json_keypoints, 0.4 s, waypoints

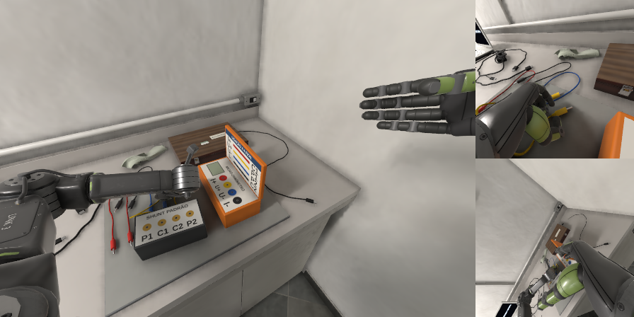R 383 -77 1358, -19 97 -14, 90 11 -42, 96, tips 15 -12 123, 21 106 124, 4 106 125, -13 107 122, -28 104 102. L 461 383 931, 42 7 -91, 15 -99 -1, 12, tips 18 -28 106, 18 -66 107, 6 -43 74, -9 -40 66, -21 -39 59. Base. Camera 104 29 1440, 74 26 -63, 33 -94 0
{"right": {"points": [405.1, -193.7, 1374.6, 330.5, -83.5, 1382.3, 435.2, -70.3, 1334.1], "thumb": [14.9, -12.0, 123.1], "index": [21.1, 105.6, 124.2], "middle": [3.9, 106.3, 125.3], "ring": [-12.5, 106.7, 121.6], "little": [-28.2, 104.4, 102.2]}, "left": {"points": [410.8, 374.8, 1039.3, 463.2, 367.7, 930.4, 458.5, 399.0, 930.7], "thumb": [17.7, -27.9, 106.3], "index": [17.7, -65.9, 107.5], "middle": [6.4, -43.2, 74.4], "ring": [-9.5, -39.7, 66.2], "little": [-21.4, -39.1, 59.5]}, "base": [0.0, 0.0, 0.000]}

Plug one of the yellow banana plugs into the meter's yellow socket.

{"right": {"points": [404.6, -193.6, 1374.7, 330.0, -83.4, 1382.3, 434.8, -70.2, 1334.3]}, "left": {"points": [419.7, 373.0, 1035.1, 472.3, 364.5, 926.4, 468.4, 396.2, 926.7], "thumb": [17.6, -28.0, 106.3], "index": [17.4, -66.4, 107.4], "middle": [6.4, -43.3, 73.7], "ring": [-9.5, -39.7, 66.4], "little": [-21.1, -39.1, 58.8]}, "base": [0.1, -0.2, 0.000]}
